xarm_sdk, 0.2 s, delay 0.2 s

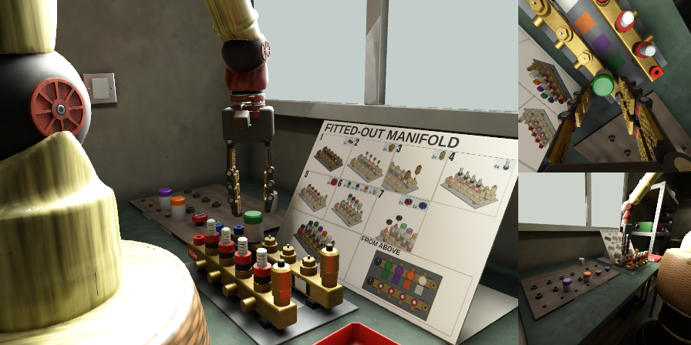R 361 288 981, 0 0 -100, -91 42 0, 47. Base. Camera 104 -442 1215, 34 91 -22, 93 -36 -3
arm.set_servo_cartesian([361.2, 288.1, 980.5, -179.7, -0.2, -115.1])
arm.set_gripper_position(301)
base.move(0.0, 0.0, 0.0)

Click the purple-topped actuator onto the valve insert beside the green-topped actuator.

arm.set_servo_cartesian([340.1, 374.4, 1014.3, -179.8, -0.2, -114.6])
arm.set_gripper_position(320)
base.move(0.1, -0.1, 0.0)
